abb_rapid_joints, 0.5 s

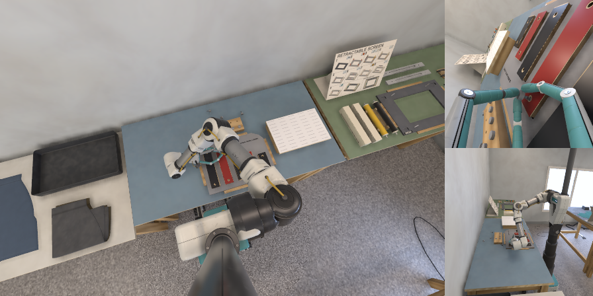R joints 76 -12 -138 83 94 -114 13, 407 -128 44, -1 -95 -33, 2 33 -95, 9, tips 0 -6 196, 12 4 198, -13 5 199. Torso joints 495. Base. Camera 30 -19 1134, 34 -11 -93, -30 -95 0
MoveAbsJ [75.8,-11.5,-137.6,82.5,93.9,-114.5,13.1], vmax, fine, tool0;
g_MoveTo 9.2;
Set_thumb [0.0,-5.9,195.9];
Set_index [12.4,4.1,198.5];
Set_middle [-13.3,4.7,198.5];
Set_torso [494.8];
Set_base [0.0,0.0,0.0];

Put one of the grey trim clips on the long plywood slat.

MoveAbsJ [75.2,-11.7,-137.8,81.8,93.5,-114.3,12.8], vmax, fine, tool0;
g_MoveTo 0.0;
Set_thumb [0.0,-4.0,194.9];
Set_index [0.4,2.0,194.5];
Set_middle [-1.3,1.7,194.5];
Set_base [0.0,0.1,0.0];
